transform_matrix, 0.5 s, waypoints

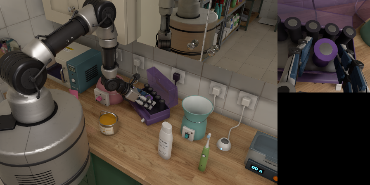R 302 -474 94, 16 -73 -66, -98 -21 0, 57. Camera -724 -251 924, 79 -14 -60, -17 -99 0
matrix: 0.136 -0.978 0.160 0.302 -0.645 -0.210 -0.734 -0.474 0.752 -0.004 -0.660 0.094; gripper: 0.057

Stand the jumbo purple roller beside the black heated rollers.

matrix: 0.141 -0.976 0.167 0.299 -0.644 -0.219 -0.733 -0.459 0.751 -0.004 -0.660 0.120; gripper: 0.063
